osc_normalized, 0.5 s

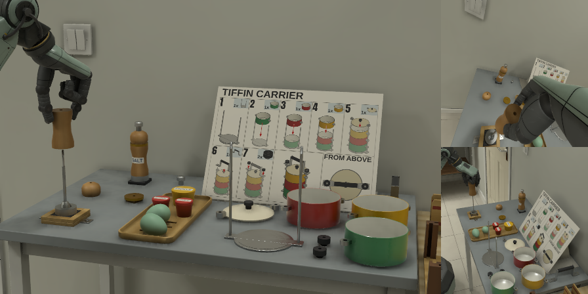R 458 -211 243, 7 12 -99, 87 -50 0, 24, tips 20 25 149, 20 82 150, 8 54 76, -13 52 68. Camera -801 -901 489, 94 25 -22, 26 -97 1

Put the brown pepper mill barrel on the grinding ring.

[-0.004, -0.002, -0.424, 0.000, 0.000, 0.000, 0.85, 0.000, 0.000, 0.000, 0.000, 0.000, 0.000, 0.000, 0.000, 0.000, 0.000, 0.000, 0.000]
